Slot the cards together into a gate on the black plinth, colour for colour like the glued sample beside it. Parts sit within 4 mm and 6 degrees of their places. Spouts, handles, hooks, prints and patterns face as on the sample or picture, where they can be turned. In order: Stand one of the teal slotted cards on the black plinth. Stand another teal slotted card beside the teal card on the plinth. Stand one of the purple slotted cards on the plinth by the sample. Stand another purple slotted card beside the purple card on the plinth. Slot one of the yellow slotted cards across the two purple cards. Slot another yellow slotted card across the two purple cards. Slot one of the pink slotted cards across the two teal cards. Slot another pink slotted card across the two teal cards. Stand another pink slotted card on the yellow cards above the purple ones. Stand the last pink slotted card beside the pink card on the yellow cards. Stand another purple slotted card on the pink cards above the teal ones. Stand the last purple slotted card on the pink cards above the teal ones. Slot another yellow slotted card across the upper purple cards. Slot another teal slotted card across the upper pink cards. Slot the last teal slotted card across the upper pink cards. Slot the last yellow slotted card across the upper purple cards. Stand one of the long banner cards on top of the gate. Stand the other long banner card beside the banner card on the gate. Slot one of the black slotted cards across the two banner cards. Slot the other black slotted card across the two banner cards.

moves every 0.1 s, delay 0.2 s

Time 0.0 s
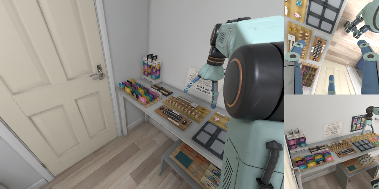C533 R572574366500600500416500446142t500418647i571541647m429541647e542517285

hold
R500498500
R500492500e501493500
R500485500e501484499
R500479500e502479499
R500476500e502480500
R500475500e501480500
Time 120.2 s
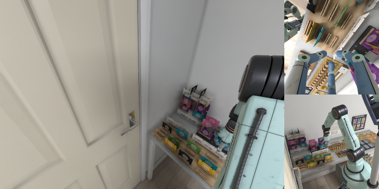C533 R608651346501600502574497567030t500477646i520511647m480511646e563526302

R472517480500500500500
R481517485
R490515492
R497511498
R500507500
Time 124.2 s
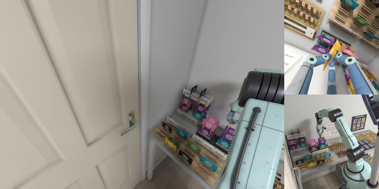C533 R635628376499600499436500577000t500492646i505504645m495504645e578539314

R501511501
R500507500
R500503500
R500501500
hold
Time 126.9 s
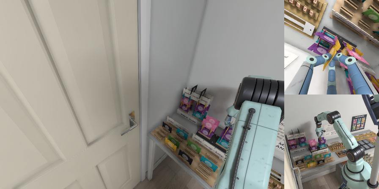C533 R638640378503600499434503575000t500492646i505504646m494504645e581546319

R501497500t500490500i509505500m491505500
R501493500t500485500i512506501m488506501
R500485500t500489500i511505501
R499479499t500496500
R495479495500503500500m497501500
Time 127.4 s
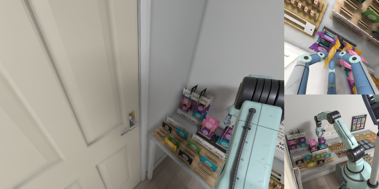C533 R638637378503600499434503575026t500476646i517510646m483511646e581545318

R489483490500507500500
R482492483500514499500
R476501477501522498500
R474508475501525498500
R475511475501526499500
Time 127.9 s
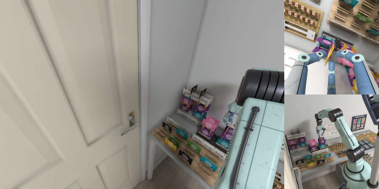C533 R632630373504600499447503585030t500476646i520512647m480512646e576538314

R476513477501526499500
R475515477501527499500
R475516477501527499500
R476516477501526499500
R477517477501526499500
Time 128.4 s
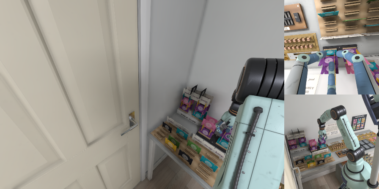C533 R617638358507600499500501600030t500477646i520512647m480512646e564527305

R477518478501527498500
R478519479501527498500
R478520479501526499500
R479522480501526499500
R481525482501525499500
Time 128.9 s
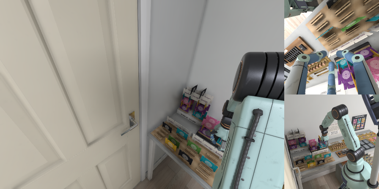C533 R604648346509600497549498587030t500477646i520512647m480512646e558524301

R485528486501520499500
R488529489500515499500
R494523494500508500500
R498514499
R500507499
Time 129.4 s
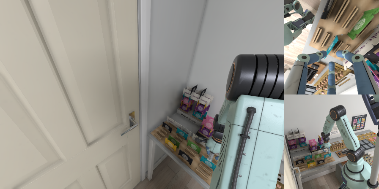C533 R597662339510599495574496567030t500477646i520512647m480512646e559526305

hold
hold
hold
R501504501t500504500i495497500m504498500
R501510501500500499500
R501513500t500504500i495497500m504498500
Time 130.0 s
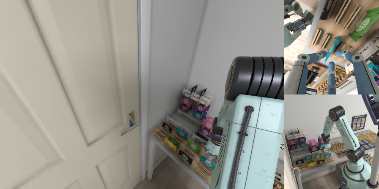C533 R597664339510599495574496567030t500477646i520512647m480512646e560528308

R501513500t500504500i495497500m504497500
R500510500t500504500i495497500m504497500
R500507500t500504500i495497499m504497500
Rt500504500i495497499m505498500
Rt500504500i495497500m505498500
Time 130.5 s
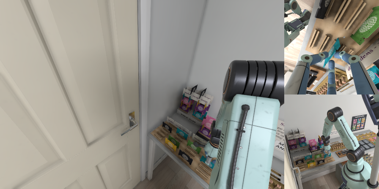C533 R597670339510599495574495567016t500483646i513507647m486508647e562531312

Rt500504500m505498500
R500499499t500504500i496498500m505497500
R500495499t500504501i496498500m505497500
R500489501t500501500i498498499m502499499
R501479505500498500500t500510494i486491490m513492491
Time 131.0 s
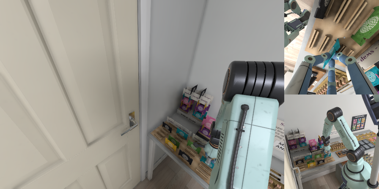C533 R597671339510599495574495567003t500489647i507504647m492505647e562531312

R503471510499494500500t500519487i475485479m524486480
R506469519499486500500t500525483i469482471m530483472
R509470528499478500500
R510472533499474500500m529483474
R510474534499473500500i470483473
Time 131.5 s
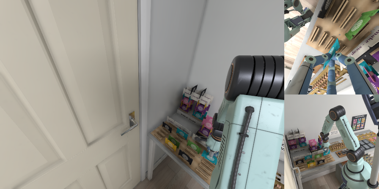C533 R599659344511599496567496574000t500491646i505503646m495503645e559527306

R511475535499472500500
R511476535499472500500
R511477535499472500500
R511478536499472500500
R511478536500473500500
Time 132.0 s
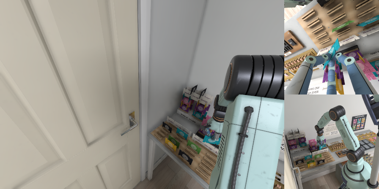C533 R604644362512599500521498598000t500491645i505503646m495503645e558527307

R511478537500472501500
R511479538500472500500
R512481538499472500500
R512483538499473500500
R512487538500474500500
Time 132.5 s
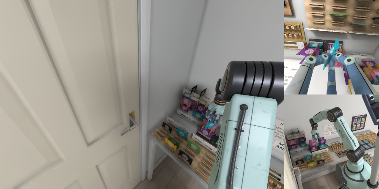C533 R610632383510599504468499595000t500491645i505503646m495503645e562532313

R510496533500481500500
R508505525500489500500
R504512515501495500500
R501516505
R500513500
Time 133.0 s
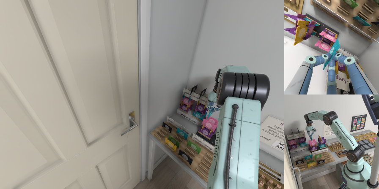C533 R616627401508600506434501575000t500491645i505503646m495503645e569544324

R500508500
hold
R500501500
hold
hold
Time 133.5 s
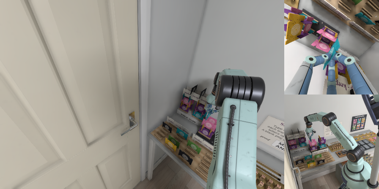C533 R616633403507600507433500574000t500491645i505503646m495503645e570546326

R501501500
R501503501499502500500
R501504502
R501505502500502501500
R501505501
R500505500
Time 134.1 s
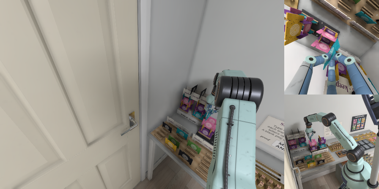C533 R617634403507600506435500576000t500491645i505503646m495503645e570548327

R500505500
R500504500
R500504500
R500504500
R500503499
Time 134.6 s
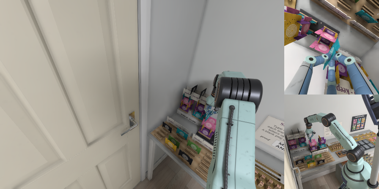C533 R617637403507600506436500576000t500491645i505503646m495503645e571549327

R499503499
R498503498
R497503497
R498503498499500499500
R500504501
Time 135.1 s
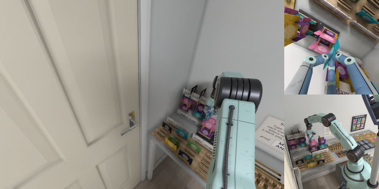C533 R616639402507600506436500576000t500491645i505503646m495503645e570548327

R501503503499500499500
hold
hold
hold
Rt500512493i483490488m516491489
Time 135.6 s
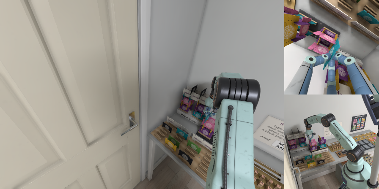C533 R616640403508600504436502576000t500491645i505503646m495503645e570550328

R500499500t500501500i499500500m501500500
Rt500498500i502501500m498501500
R500498500t500496500i503502500m497502500
R500496500t500490499i510506499m491505499
R500493500t500485500i513507500m488506500
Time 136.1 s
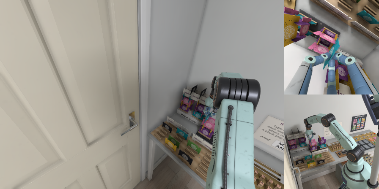C533 R616640403508600505436502576003t500488646i507504647m493505646e570549328

R500487500t500491501m489506501
R499481500
R495481499500503500500t500501500
R489485497500507501500t500501500
R481495495500514501500
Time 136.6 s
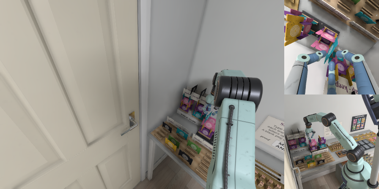C533 R616633403508600505436502577030t500476647i519511646m481511646e570548327

R475506493501521501500
R473512493501524502500
R473514493501526502500
R474515493501526502500
R474514494501526502500
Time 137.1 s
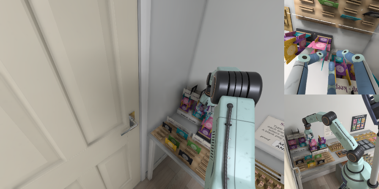C533 R604634400507600503466499594030t500477647i520511647m480512647e564542324

R474515493501526502500
R475516493501525502500
R475516494502526502500
R475516494502526502500
R477517494501526502500
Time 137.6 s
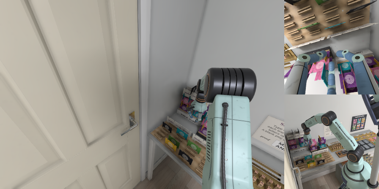C533 R588643396506600503520496598030t500477647i520511647m480512647e556539323

R477519494501526502500
R479521495501526502500
R480523495501525502500
R484526496501521502500
R489527497501515501500
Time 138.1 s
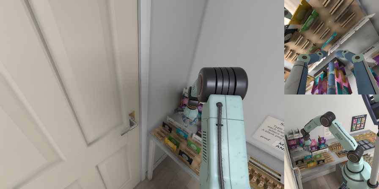C533 R576654393504600503564496577030t500477647i520511647m480512647e552540324

R495522499501509501500
R498514500
R500507500
hold
hold
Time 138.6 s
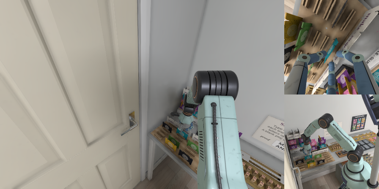C533 R573664392503600503575496566030t500477647i520511647m480512647e551543328

hold
R500504500500500499500t500505500i496498500m504497500
R501509499
R501513499t500505500i496498500m504497500
R501513500t500505500i496497500m505498500
R500510501t500505500i496497500m505498500
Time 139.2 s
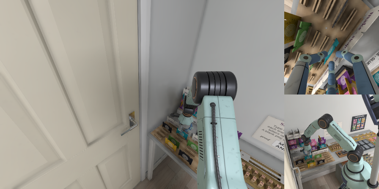C533 R573666392504600503574495567024t500480647i518510647m482510647e551544329

R500507500t500505500i496497500m505498500
Rt500505500i495498500m505497500
R500501500t500505500i495498500m505497500
Rt500505500i495498500m505497500
R500499500i495497500m505497500
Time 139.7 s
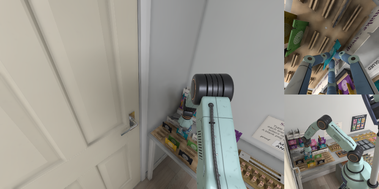C533 R573671392504600503574495567010t500488647i512507647m489507647e552547331

R500495500t500500499i495497499m500499499
R501489500t500503499i498498499m503498499
R504479500t500513493i488492491m514491490
R510471500t500522487i477486482m525485481
R521465501500499500500t500527481i470482473m531481472
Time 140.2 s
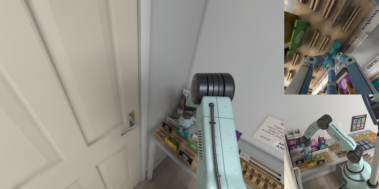C533 R573669392504600503574495567003t500489647i507505647m492505647e552546330

R529464500500497500500i472482474m529481473
R530467500499489500500t500526483i471482474
R528471500499479500500t500525483m529482473
R526474501499474500500
R524477501499474500500
